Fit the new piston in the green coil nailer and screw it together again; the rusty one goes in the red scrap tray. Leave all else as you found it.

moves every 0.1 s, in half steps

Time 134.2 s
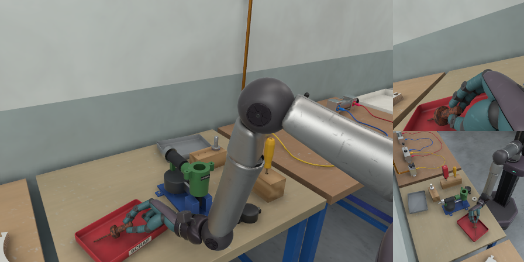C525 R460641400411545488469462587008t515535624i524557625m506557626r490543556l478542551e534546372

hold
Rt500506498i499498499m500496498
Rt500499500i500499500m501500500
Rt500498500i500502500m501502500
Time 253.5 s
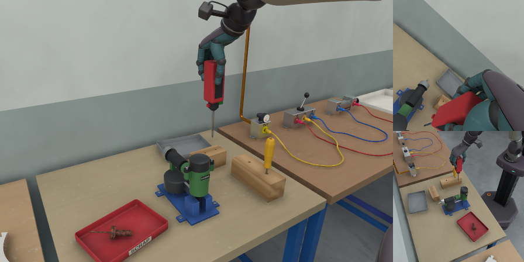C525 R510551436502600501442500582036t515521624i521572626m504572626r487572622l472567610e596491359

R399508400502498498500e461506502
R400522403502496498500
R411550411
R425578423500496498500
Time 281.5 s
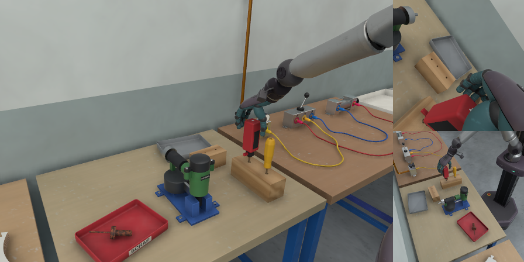C525 R548601472509599509426501567076t515502624i521592625m504592625r488592622l472595607e610504389

R506398491
R516404478502500502500m500501500
R524416465504500511500
R533434457509498522500
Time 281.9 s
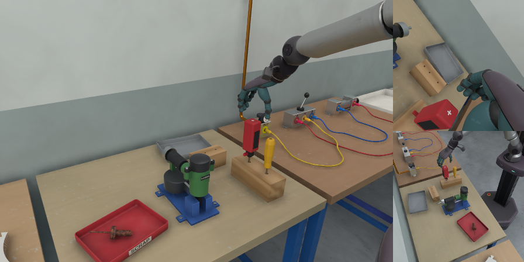C525 R550585470507599510426499567078t515500624i521593625m504593625r488593622l472595607e613499380

R538446452513498532500
R543452448516498539500
R543456444516498541500
R543458444514498539500
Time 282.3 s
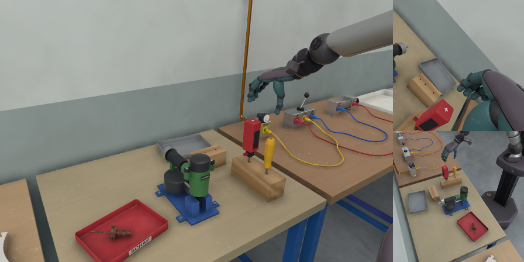C525 R554578463490598517427482565078t515500624i521593625m504593625r488593622l472595607e628496370

R538466453511498530500
R525476470
hold
R503496496502500502500
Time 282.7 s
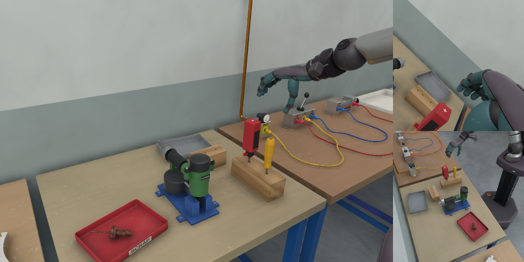C525 R559573457475594523430466563078t515500624i521593625m504593625r488593622l472595607e641498364

hold
hold
R500498498
hold
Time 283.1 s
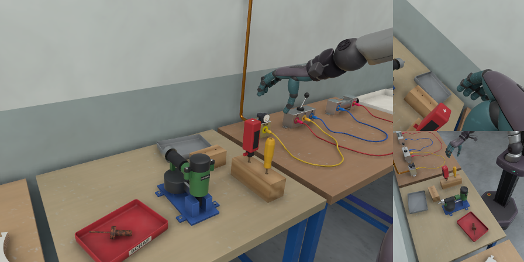C525 R559572457475594523430466563078t515500624i521594625m504593625r488593622l472595607e642499364

hold
hold
hold
hold
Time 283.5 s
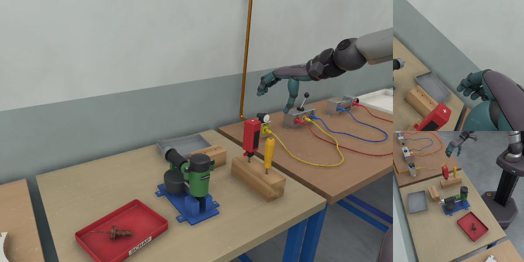C525 R559572456475594523430466563078t515500624i521593625m504593625r488593622l472595607e642499364

hold
hold
hold
hold
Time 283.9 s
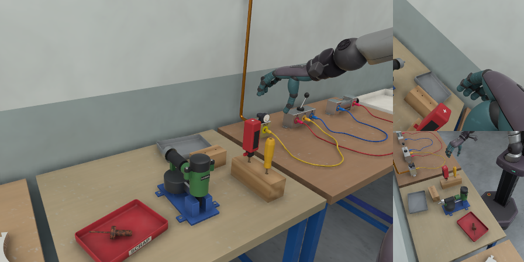C525 R559572456475594523430466563078t515500624i521593625m504593625r488593622l472595607e642499364

done
